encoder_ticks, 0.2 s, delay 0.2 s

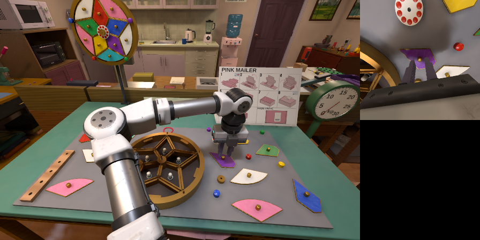R joints -40 106 82 112 72 91 104, 665 -139 909, 0 0 -100, 6 -100 0, 24. Torso joints 531. Base. Head 4 35. Camera 258 6 1340, 82 6 -57, 7 -100 0
1592,3253,2985,3318,2872,3083,3226,24,531,0,0,2048,2093,2446

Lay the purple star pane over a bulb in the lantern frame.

1592,3238,3007,3331,2894,3065,3219,24,531,0,0,2048,2093,2446
